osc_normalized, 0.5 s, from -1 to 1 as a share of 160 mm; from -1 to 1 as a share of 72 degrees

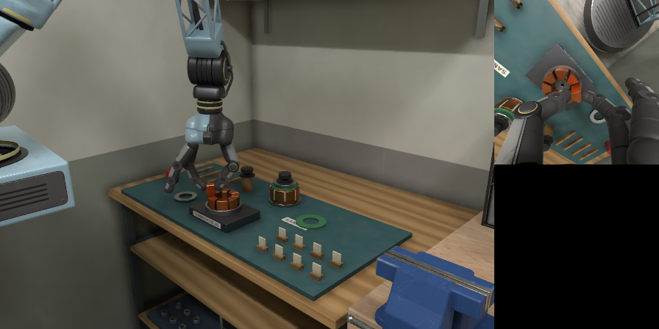R 541 37 108, -4 3 -100, -76 65 5, 15, tips 0 -21 175, 30 95 176, 0 17 178, -30 94 176. Camera -25 -826 497, 59 74 -32, 78 -63 -3

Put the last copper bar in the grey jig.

[-0.002, -0.002, -0.109, 0.000, 0.000, 0.000, 0.99, 0.000, 0.000, 0.000, 0.000, 0.000, 0.000, 0.000, 0.000, 0.000, 0.000, 0.000, 0.000]
